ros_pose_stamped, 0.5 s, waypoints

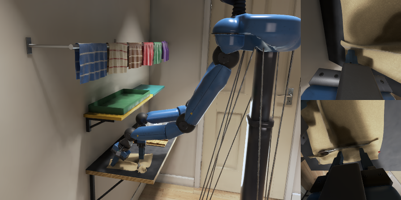R 511 21 802, 0 0 -100, 19 -98 0, 52. L 649 123 776, 50 -7 -87, -85 14 -50, 0. Base. Camera 106 1441 1468, 24 -95 -22, -97 -25 2
right_pose: {position: {x: 0.5106, y: 0.0209, z: 0.8016}, orientation: {x: -0.996, y: -0.094, z: 0.000, w: 0.000}}
right_gripper: {position: 0.0524}
left_pose: {position: {x: 0.6486, y: 0.1234, z: 0.7761}, orientation: {x: -0.627, y: 0.734, z: -0.196, w: 0.170}}
left_gripper: {position: 0.0000}
base: {forward: 0.0000, left: 0.0000, turn_left: 0.000}

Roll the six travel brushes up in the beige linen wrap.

right_pose: {position: {x: 0.5110, y: 0.0220, z: 0.7967}, orientation: {x: -0.996, y: -0.094, z: -0.001, w: 0.001}}
left_pose: {position: {x: 0.6484, y: 0.1236, z: 0.7737}, orientation: {x: -0.628, y: 0.735, z: -0.194, w: 0.169}}
